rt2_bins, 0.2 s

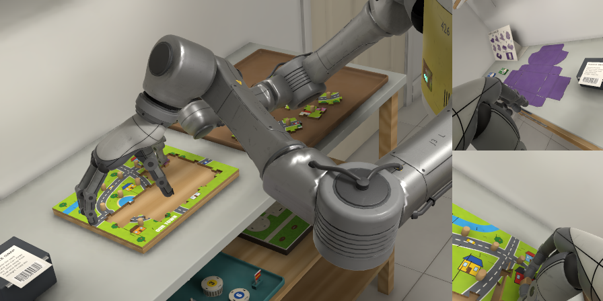R 688 -305 853, 1 -1 -100, 61 -79 2, 0, tips 18 39 123, 19 63 124, 7 47 75, -11 45 66. L 694 224 1111, -1 0 -100, -97 -26 1, 104, tips 9 10 133, 25 -112 135, 6 -113 135, -11 -113 131. Base. Camera 569 1200 1764, -3 -85 -52, -99 9 -10

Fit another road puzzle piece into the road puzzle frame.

0 130 132 121 128 129 121 254 128 128 128 128 128 128 128 128 128 128 128 128 128 128 128 128 128 128 0 128 128 128 128 128 128 128 128 128 128 128 128 128 128 128
